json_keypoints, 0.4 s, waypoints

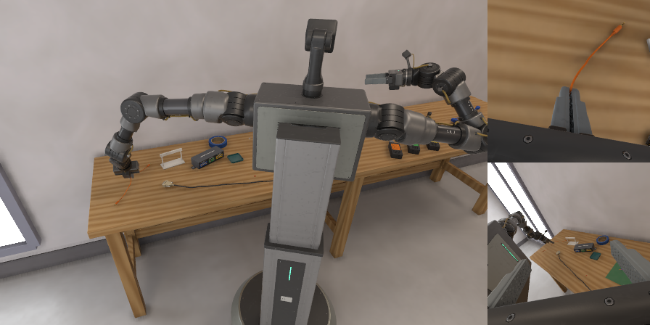R 355 -224 560, 15 97 -19, 97 -19 -18, 110. L 182 825 49, 47 19 -86, 37 -93 0, 2. Base. Camera -942 35 1007, 81 15 -57, 19 -98 0
{"right": {"points": [336.6, -340.2, 583.0, 291.9, -211.8, 571.8, 417.5, -235.8, 548.8]}, "left": {"points": [124.8, 802.8, 152.1, 185.6, 815.1, 48.8, 177.6, 835.2, 48.8]}, "base": [0.0, 0.0, 0.000]}

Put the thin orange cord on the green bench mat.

{"right": {"points": [335.9, -341.0, 583.1, 291.3, -212.6, 571.9, 416.9, -236.6, 549.0]}, "left": {"points": [165.4, 797.2, 314.9, 229.9, 810.5, 214.0, 222.7, 829.6, 214.0]}}
